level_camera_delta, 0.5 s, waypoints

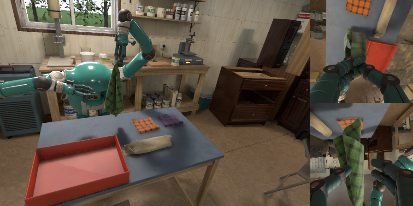R -320 436 889, 86 31 41, -43 0 90, 35, tips 0 -27 146, 12 26 147, -12 26 147. L -166 250 933, -5 96 -27, 56 -20 -80, 0, tips 0 1 145, 12 -5 148, -12 -6 148. Base. Camera 689, 5 46 89, 99 -11 0

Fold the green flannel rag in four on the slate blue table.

R500500500500500500499t500501500i500500500m500500500 L500500500t500478486i500521489m500519490
